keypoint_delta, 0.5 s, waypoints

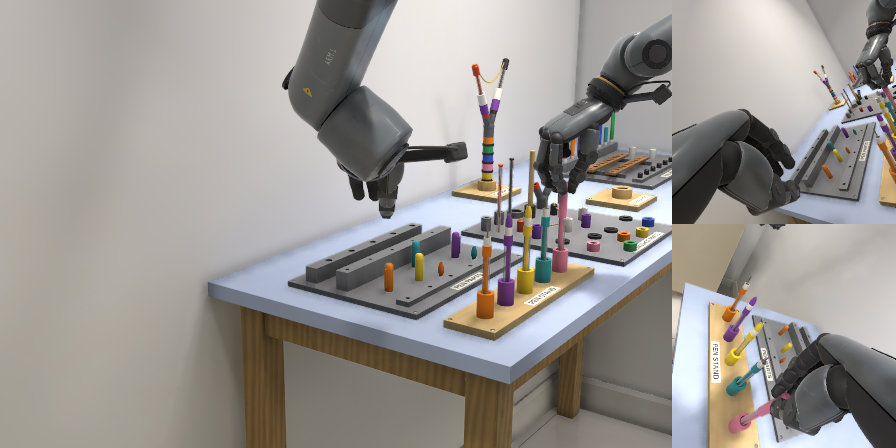R 353 346 1399, -4 100 3, -98 -3 -22, 2, tips 17 38 123, 24 55 124, 6 59 124, -13 42 57. L 56 283 1091, 10 86 51, 8 50 -86, 14, tips 17 -32 124, 25 -62 124, 6 -62 125, -14 -63 121. Camera 491, 0 28 96, 100 1 0

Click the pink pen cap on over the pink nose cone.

R498498501502501497510502499t503525489i499487494m500487494r500501499 L499500503500497503500502496t500500499i500500500m500499499r500500500
